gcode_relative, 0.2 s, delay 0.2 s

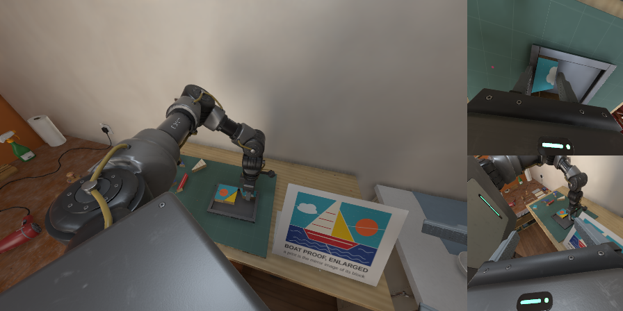R 324 -60 1398, -9 91 -41, 100 9 0, 110. L 481 350 975, 0 0 -100, -84 -54 0, 48. Base. Camera 108 61 1632, 51 54 -67, 73 -69 0

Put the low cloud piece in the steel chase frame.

T2 G91 G1 X-0.5 Y0.0 Z9.7 A0.2 B-0.1 C0.3 S47.7
